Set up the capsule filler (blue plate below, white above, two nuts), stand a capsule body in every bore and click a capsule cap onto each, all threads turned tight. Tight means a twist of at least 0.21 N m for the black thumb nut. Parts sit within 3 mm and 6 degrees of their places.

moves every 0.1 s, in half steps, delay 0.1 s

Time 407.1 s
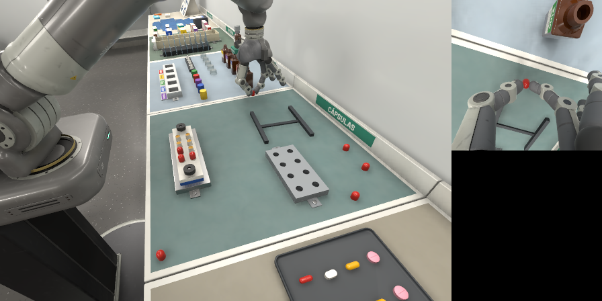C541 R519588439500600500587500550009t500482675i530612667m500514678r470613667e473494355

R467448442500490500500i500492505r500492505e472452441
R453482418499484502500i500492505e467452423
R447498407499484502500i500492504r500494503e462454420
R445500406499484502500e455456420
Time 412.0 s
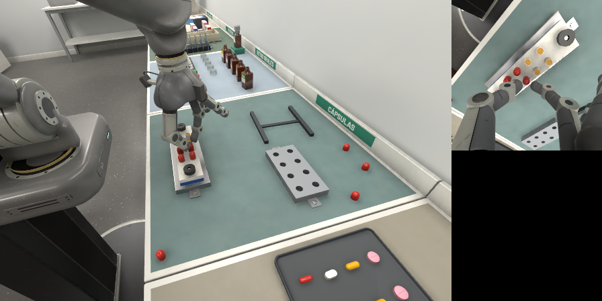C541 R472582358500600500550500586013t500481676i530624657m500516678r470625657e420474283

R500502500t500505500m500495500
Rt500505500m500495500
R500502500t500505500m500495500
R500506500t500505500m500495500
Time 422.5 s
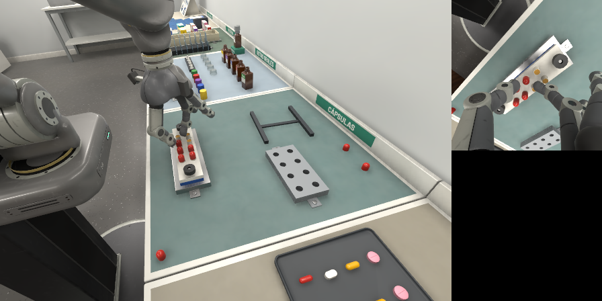C541 R463582363500600500550500587024t500475676i530617663m500522678r470614666e419473284

R500502500t500505500i500503497m500495500r500509492
Rt500505500m500495500
Rt500505500m500495500
R500502500t500505500m500495500
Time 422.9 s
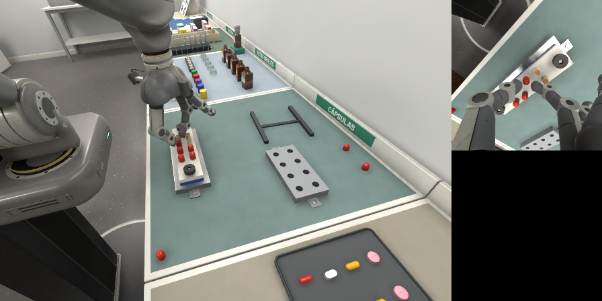C541 R463582363500600500550500587014t500480676i530624657m500517678r470620661e419473284

Rt500505500m500495500
Rt500505500m500495500
R500502500t500505500m500495500
R500506500t500505500m500495500
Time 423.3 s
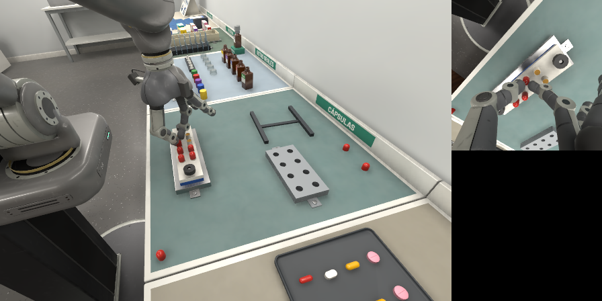C541 R463582363500600500550500587003t500486676i530625657m500512678r470620661e419472284

R500512500t500503499i500500501m500496498r500504496
R500516500t500504498i500498502m500493497r500502498
R498520499i500496504r500501499
Ri500494505
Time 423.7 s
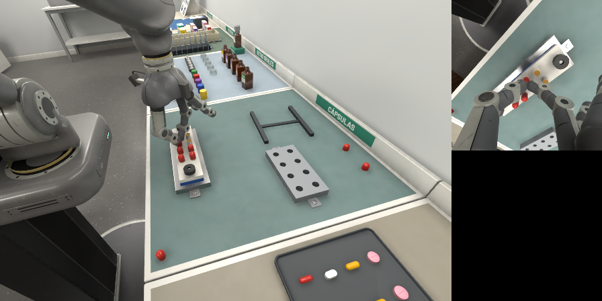C541 R463583363500600500550500586000t500489675i530625657m500510678r470620661e420472285

Ri500495504r500502498
hold
hold
R499506497t500502500m500496499r500502498
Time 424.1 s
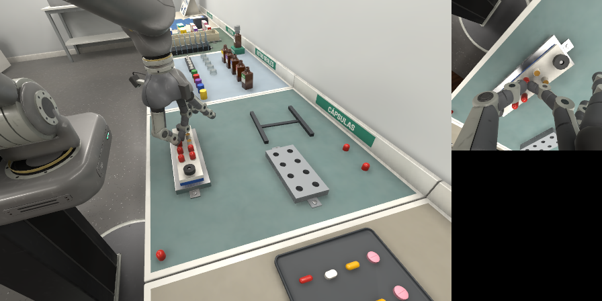C541 R463584363500600500550500586000t500489675i530618662m500510677r470617664e420472285

R499496497t500500501i500501499m500499500r500501499
R498490499t500499500m500502500
R503484499t500497500m500503500
R521482497498496499500t500492500i500502498m500509500r500506495
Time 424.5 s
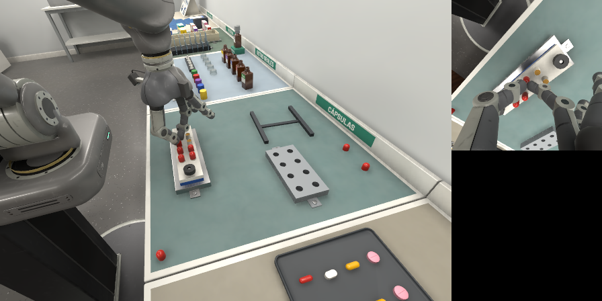C541 R463582363500600500550500587000t500488675i530619662m500511678r470614666e419473284

R543484493499492497500t500483500i500504497m500516500r500506495
R572490490499488497500t500480500i500505497m500520500r500505496
R591496486498482499500t500484500i500504497r500505496
R598500486498480499500t500490500r500505496
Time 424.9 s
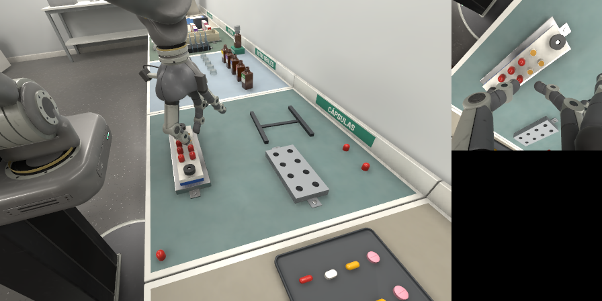C541 R472579361501600500545500589026t500475676i530623658m500524678r470616664e421473285

R599500484499482497500r500505496
R599500484499482494500i500502498r500505495
R599500484499480494500i500503497r500504496e550522507
R599500484499480494500r500504496e553528504
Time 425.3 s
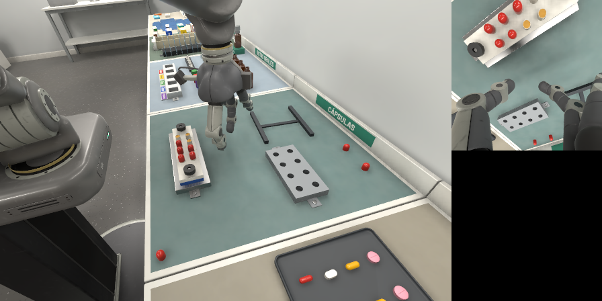C541 R495579358502600499531500595044t500465676i530622659m500533678r470621660e433475289

R600500483499480494500e550528507
R599500484501480496500e551528510
R598500486501482496500i500504496e552530513
R599500484499482494500e552532516
